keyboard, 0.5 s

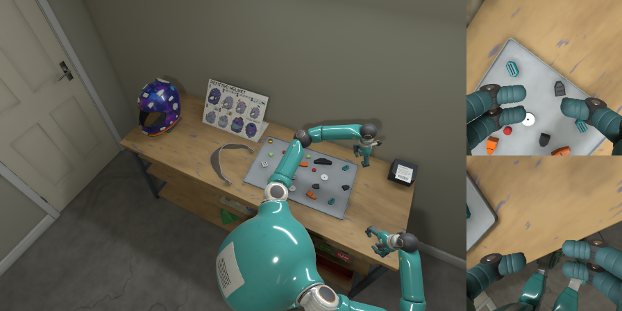R 575 1307 501, -18 90 39, 44 43 -79, 34, tips 0 -26 130, 12 25 131, -12 25 131. L 602 1206 890, 16 99 5, 12 3 -99, 32, tips 0 24 128, 12 -25 130, -12 -25 130. Base. Camera 2211, -4 79 62, 100 5 0

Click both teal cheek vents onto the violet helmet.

R> a46 f12 w112 k9 q5 l6 L> f57 w45 k3 q12 j4 z2 thumb 0 2 1 index 0 -1 1
